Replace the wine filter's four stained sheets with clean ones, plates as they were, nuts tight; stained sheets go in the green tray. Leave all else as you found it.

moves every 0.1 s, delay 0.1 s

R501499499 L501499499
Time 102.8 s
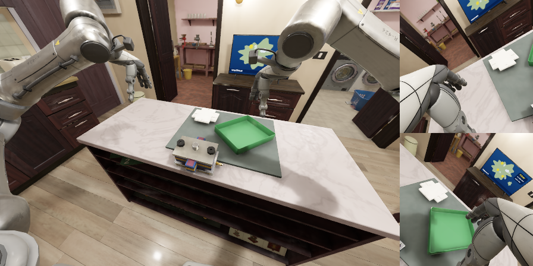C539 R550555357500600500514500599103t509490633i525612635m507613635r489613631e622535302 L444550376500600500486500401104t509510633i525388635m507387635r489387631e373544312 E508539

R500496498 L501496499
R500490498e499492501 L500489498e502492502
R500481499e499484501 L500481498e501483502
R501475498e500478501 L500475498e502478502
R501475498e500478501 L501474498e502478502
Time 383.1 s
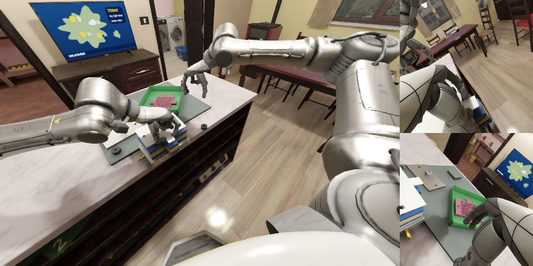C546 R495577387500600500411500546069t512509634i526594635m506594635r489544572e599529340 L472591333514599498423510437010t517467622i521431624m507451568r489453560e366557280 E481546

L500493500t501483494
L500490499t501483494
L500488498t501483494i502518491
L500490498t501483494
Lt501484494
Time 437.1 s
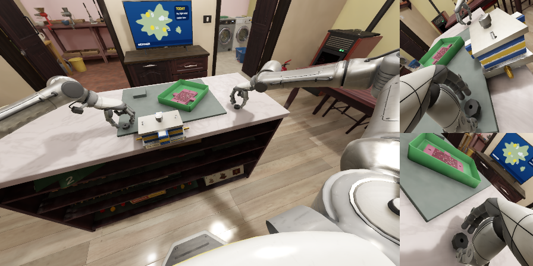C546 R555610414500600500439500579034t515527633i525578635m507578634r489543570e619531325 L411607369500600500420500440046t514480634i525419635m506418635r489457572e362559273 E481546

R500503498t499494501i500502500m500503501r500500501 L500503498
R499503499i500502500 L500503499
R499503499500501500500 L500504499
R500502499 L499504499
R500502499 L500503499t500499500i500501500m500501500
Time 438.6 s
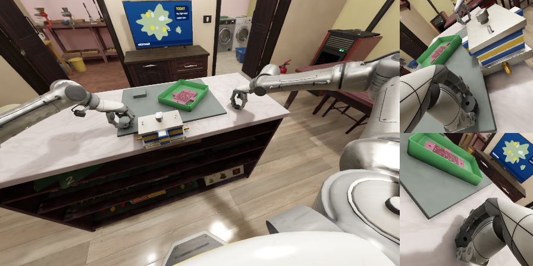C546 R555613414500600500440500580030t515526634i526572636m507573635r489543571e619533326 L411610369500600500419500441025t515469633i526427635m507430634r489456569e362561273 E481546

Rt503532488i498484495m499485494r500500497 Lt501479493i498513497m500509497r500500497
R499494499t503530490i498483495m499485495r500500497e497495503 L500495498t501482494i498511497m500507497r500500497e501495502
R499487499t502528490r500500497e497487503 L500487498t500485496i499509498m500506498r500499497e501488502
R499478498t502526491i498484495m500487495r500500497e497481503 L499479499t500488497i499508498m500504498r500499497e501481502
R500472498t501522493i498488496m501490496r500501497e498479501 L499474499t500489498i499507499m500504499r500499497e502478502
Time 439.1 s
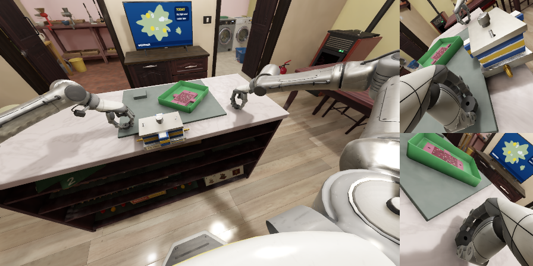C546 R555613414500600500440500580025t515529633i526571635m506570635r489543566e619533326 L411610369500600500419500441026t515470634i526427635m506430634r489456564e362562273 E481546

R500473499t501517495i498491497m500493497r500501497e498480501 L499474498t500490498i499506499m500503499e501479502
R499480499t501516496i498491498m500493498r500501497e498483503 L500479499t500490497r500499498e502483502
R499482499t500515496i498492498m500494498r500501497e498483503 L500481499t500491498e502484502
R500478499t500514497e498479503 L500478499t500492498i499506498m500503499r500498499e502480502
R500476498t500513497i499492498r500501499e498478502 L500477499t500491498e501478502
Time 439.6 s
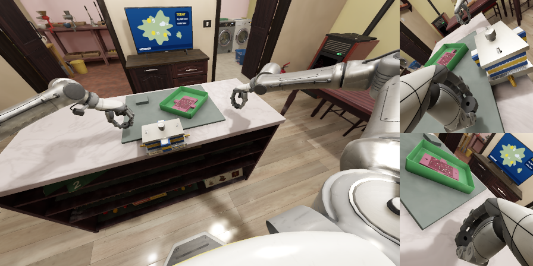C546 R555612414500600500440500580026t515528634i525572635m507571635r489545561e619533325 L411608369500600500419500441027t515471634i526427636m506429635r489454561e362561273 E481546

R500478498t500515496r500502499e498480502 L500479498t500490498e502480502
R499481498t500515496e497482504 L499481498t500489498m500504499e502482502
R499487499t500515496e497485504 L499487499t500488497i499507499e502486502
Rt500516496i498491498m500493498 Lt500488497
R500498499t500517496 Lt500488497i499508498m500505498
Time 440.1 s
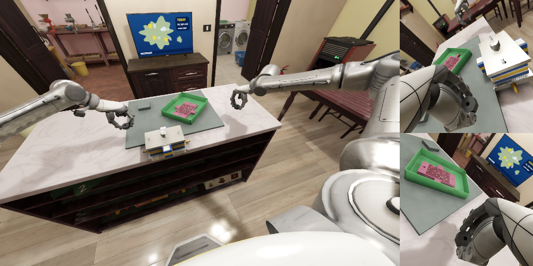C546 R555613414500600500440500580026t515528634i526571635m507571635r489547560e619533326 L411610369500600500419500441026t515470634i525427636m506429635r489453560e362561273 E481546

Rt500516496 Lt500489497
Rt500515496 Lt499490498i499507498m500504499
Rt500514497i499492498m500494498 Lt499490498
R499494498t500513497 L500496498500501500500t499490498
R498482498501499500500t500513497i499493498 L500492498500505500500t499490498m500503499
